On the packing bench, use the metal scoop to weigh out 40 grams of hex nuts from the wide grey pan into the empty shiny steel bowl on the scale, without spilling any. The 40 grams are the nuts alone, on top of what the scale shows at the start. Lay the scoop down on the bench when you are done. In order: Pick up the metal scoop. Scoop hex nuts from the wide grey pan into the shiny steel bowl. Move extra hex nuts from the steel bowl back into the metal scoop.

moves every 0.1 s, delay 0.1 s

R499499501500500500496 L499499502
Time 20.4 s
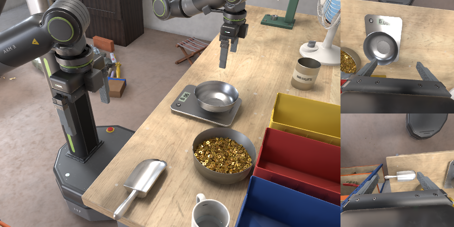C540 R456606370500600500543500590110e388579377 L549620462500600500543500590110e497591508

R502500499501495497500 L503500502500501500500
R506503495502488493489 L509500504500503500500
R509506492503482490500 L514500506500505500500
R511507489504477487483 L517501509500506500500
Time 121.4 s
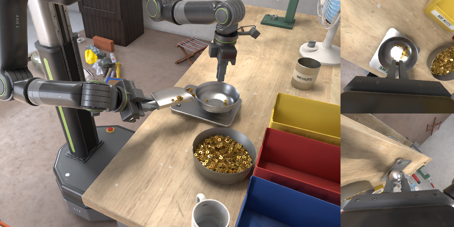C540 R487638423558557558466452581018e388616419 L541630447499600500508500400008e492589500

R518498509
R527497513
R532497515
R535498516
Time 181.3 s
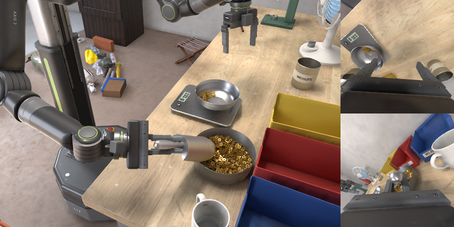C540 R507628369598514513500568426018e393608403 L562621482510598482587500549110e503601530

R488502493
R488502493
R488502492
R488503491
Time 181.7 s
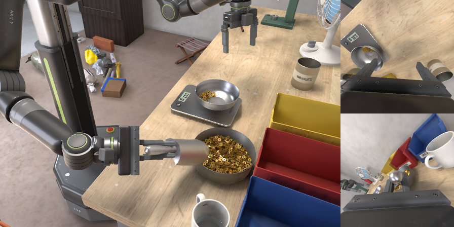C540 R503628366598511514502568427018e391607401 L562621483510598482587500549110e503601530

R487504491
R487503491
R491498494498501505500
R495492497497500506500
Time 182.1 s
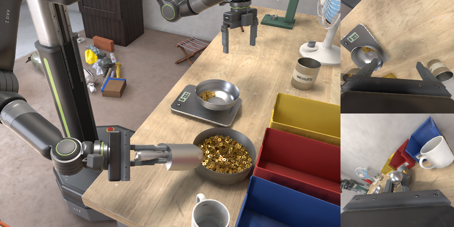C540 R498628362598511513502568427018e388605399 L562621482510598482587500549110e503601530

R499486499496500505500
R504482504496500504500
R514484512496500504500
R523489519497500503500
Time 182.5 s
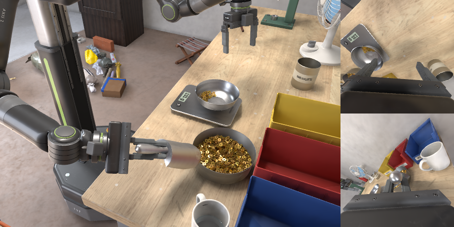C540 R499622362597521512496564423018e385602396 L562621482510598482587500549110e504601530

R527492521497500502500
R526493520496498502500
R522494517493495499500
R518495514488491496500
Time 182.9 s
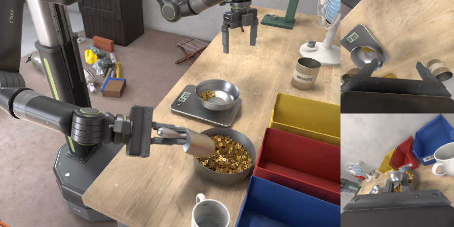C540 R511619370596524512495559419018e392605399 L562622483510598482587500549110e503601530

R516497511481486493500
R515497510475481489500
R513499510470476486500
R511500509467474485500
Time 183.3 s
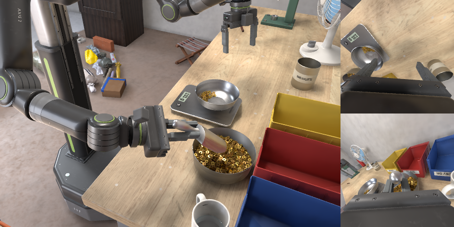C540 R518619375594518529523530407018e402606399 L562621482510598482587500549110e503601530

R509500509467475485500
R505500510468477486500
R501500510470478487500
R499501511472480487500
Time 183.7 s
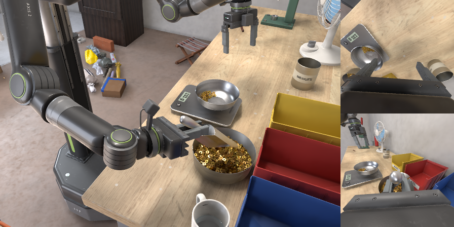C540 R521620378582519554557476421018e417600394 L562621482510598482587500549110e503601530

R497501512473482488500
R494501513474483489500
R492500512474483489500
R491500511473482488500
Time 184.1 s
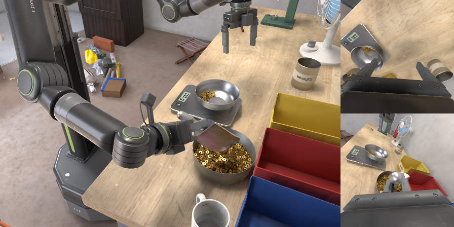C540 R520621383570530565567439457018e423597393 L562621482510598482587500549110e503601530

R490500510471481489500
R489500508469480490500
R488500505468478490500
R488500503467478490500
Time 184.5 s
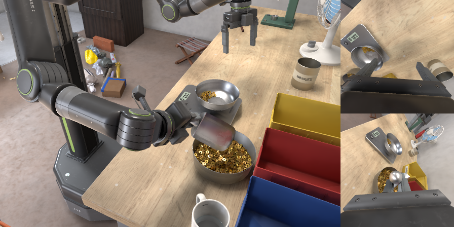C540 R515622386556550566560420510018e424596392 L562621482510598482587500549110e503601530

R489498503467478490500
R490496504467479491500
R492494506469482491500
R493492508472484491500
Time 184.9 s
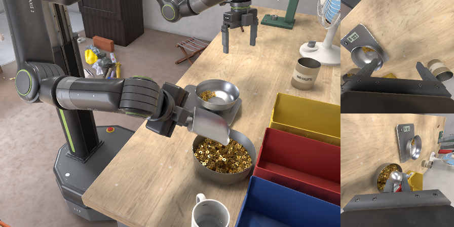C540 R511621387545573551536433565018e423597392 L562621482510598482587500549110e503601530

R495489511473486491500
R497487514474488491500
R499488514479490492500
R499490511484492494500
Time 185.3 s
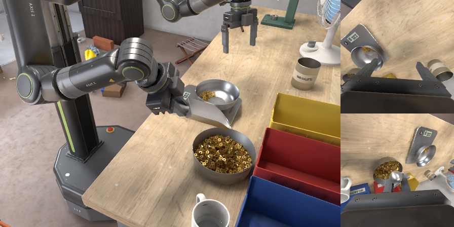C540 R509617392548583528512462592018e420601397 L562621482510598482587500549110e503601530

R499494506491496497500
hold
hold
hold
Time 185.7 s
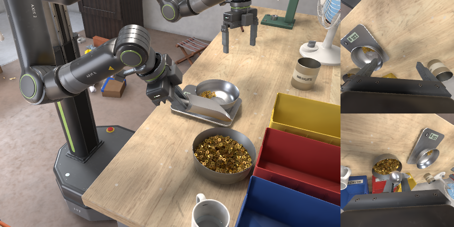C540 R509615394550584521506473596018e420604400 L562621482510598482587500549110e503601530

hold
R491506499499493495500
R481515495497486491500
R473521491496481488500
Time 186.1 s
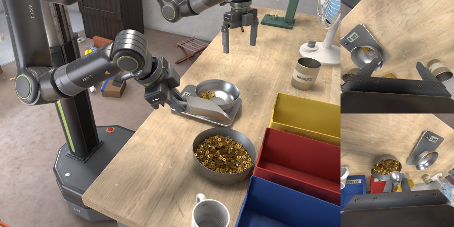C540 R507617393552582524498473596018e417604399 L562622483510598482587500549110e503601530

R468525490496478485500
R467527490496477484500
R467527490496477485500
R469526491495478485500
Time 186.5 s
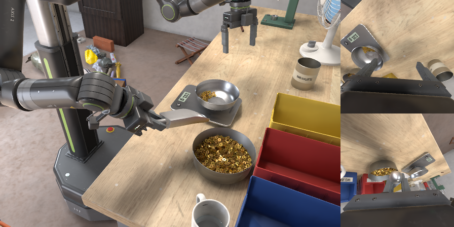C540 R493629388558571538461483591018e396603395 L562621482510598482587500549110e503601530

R471526492495480486500
R476528494496484490500
R483530497497488493500
R491532500498493496500
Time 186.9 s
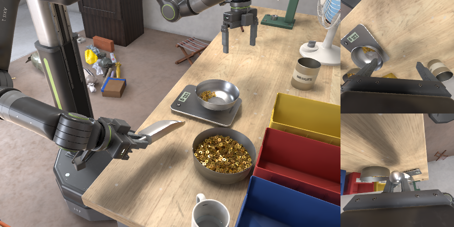C540 R482642384558563551436497577018e387601395 L562621482510598482587500549110e503601530

R496532501
R499528501
R499521501
R499513501
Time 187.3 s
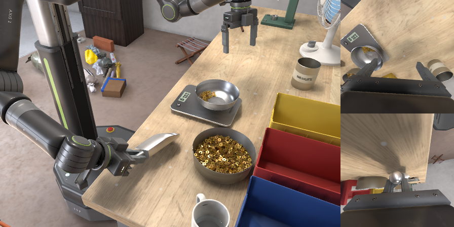C540 R480655384558562553433500574018e391605399 L562621482510598482587500549110e503601530

R499507501
R500503501
R500500501500500499500
hold
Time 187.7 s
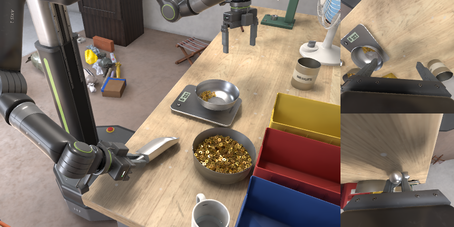C540 R480659384558562553433500574018e393606400 L562621482510598482587500549110e503601530

hold
R499499501500499500527
hold
hold
R500499502
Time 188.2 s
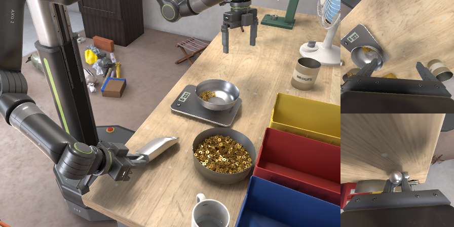C540 R480659384558562553432500573018e393606399 L562621482510598482587500549110e503601530

hold
hold
R499498501
R498493500
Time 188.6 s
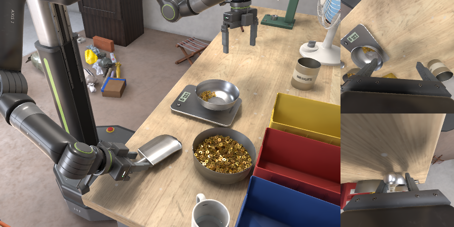C540 R480659384558562553432500573045e393606400 L562621482510598482587500549110e503601530

R497486498
R495479497
R494474497500500500509
R493470496
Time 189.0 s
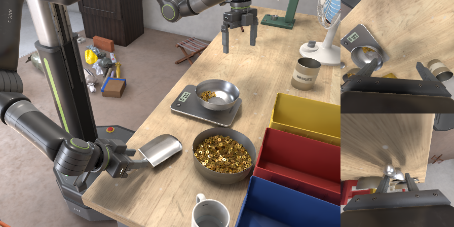C540 R479653383558562553432500574045e390604398 L562621482510598482587500549110e503601530

R493467495500500500524
R492463494
R492460494500500500533
R492466495
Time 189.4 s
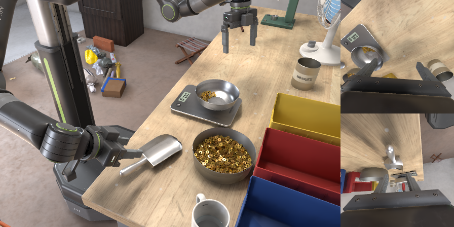C540 R476639380558562553432500574057e383598392 L562621482510598482587500549110e503601530

R494474497
R497485499
hold
hold
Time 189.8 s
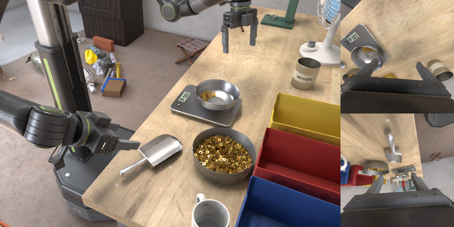C540 R474628378558562553432500574078e379591387 L562621482510598482587500549110e504601530

hold
hold
hold
hold
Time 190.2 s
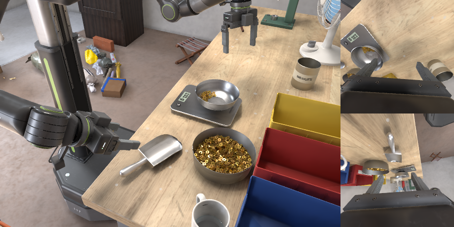C540 R474628378558562553432500574078e379591387 L562621482510598482587500549110e504601530

hold
hold
hold
hold
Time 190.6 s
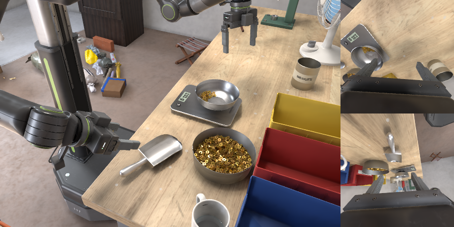C540 R474628378558562553432500574078e379591387 L562621482510598482587500549110e504601530

done
